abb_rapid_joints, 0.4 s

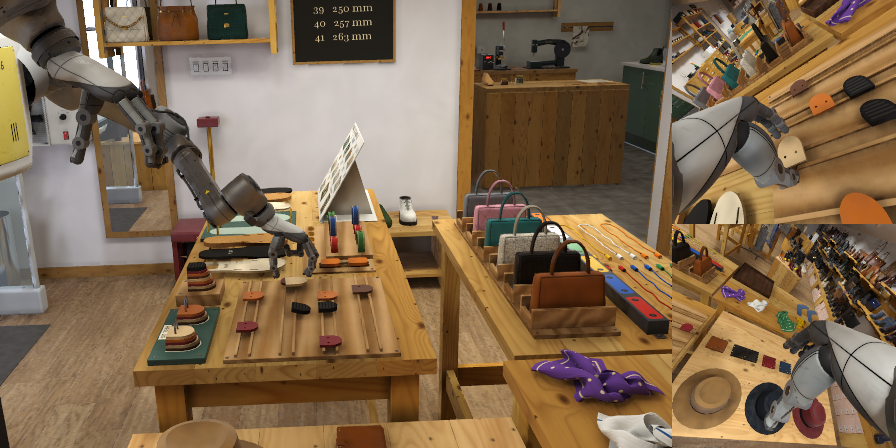R joints 59 69 -25 122 -111 99 -124, 529 -239 1337, 0 0 -100, 100 0 0, 104, tips 9 -10 133, 25 112 135, 7 113 135, -11 113 131. L joints 20 62 -57 103 12 -59 91, 572 423 915, 0 -1 -100, -90 -44 1, 61, tips 12 -12 134, 26 -90 135, 7 -90 135, -11 -43 71. Torso joints 931. Base. Camera 1045 -1108 1521, -22 93 -29, 97 22 -3
T_ROB_R: MoveAbsJ [58.9,68.9,-25.1,122.4,-110.7,98.9,-124.4], vmax, fine, tool0;
T_ROB_R: g_MoveTo 103.7;
T_ROB_R: Set_thumb [8.8,-10.0,133.1];
T_ROB_R: Set_index [24.9,112.2,134.9];
T_ROB_R: Set_middle [6.5,112.7,135.3];
T_ROB_R: Set_ring [-11.4,113.1,131.3];
T_ROB_L: MoveAbsJ [19.7,61.6,-56.7,102.6,12.3,-58.9,91.1], vmax, fine, tool0;
T_ROB_L: g_MoveTo 61.5;
T_ROB_L: Set_thumb [12.2,-12.1,134.4];
T_ROB_L: Set_index [25.8,-89.7,135.3];
T_ROB_L: Set_middle [6.7,-89.8,135.5];
T_ROB_L: Set_ring [-11.1,-43.4,71.1];
Set_torso [931.4];
Set_base [0.0,0.0,0.0];

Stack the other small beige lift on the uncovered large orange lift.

T_ROB_R: MoveAbsJ [58.8,68.9,-25.1,122.5,-110.7,98.9,-124.4], vmax, fine, tool0;
T_ROB_L: MoveAbsJ [20.4,59.9,-56.5,100.4,11.8,-60.2,92.1], vmax, fine, tool0;
T_ROB_L: g_MoveTo 61.3;
T_ROB_L: Set_thumb [12.4,-12.0,134.4];
T_ROB_L: Set_index [25.8,-89.2,135.4];
T_ROB_L: Set_middle [6.6,-89.3,135.5];
T_ROB_L: Set_ring [-11.1,-43.4,71.2];
Set_base [0.2,-0.2,0.0];
